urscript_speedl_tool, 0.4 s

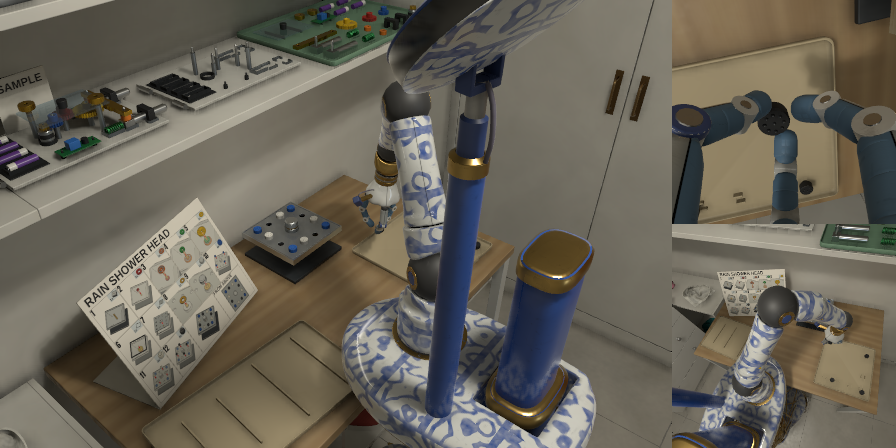R 94 995 1365, -13 99 5, -14 -7 99, 21, tips 0 -19 147, 12 7 145, -18 12 147. Base. Camera 1118, -1 59 81, 100 2 0

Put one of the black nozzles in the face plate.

speedl(in_tool([0.223, 0.048, -0.019, 0.05, 0.02, -0.29]), a=5)
rq_move(244)
set_thumb([0.000, 0.000, 0.000])
set_index([0.000, 0.000, 0.000])
set_middle([0.000, 0.000, 0.000])
set_base([0.000, 0.000, 0.000])
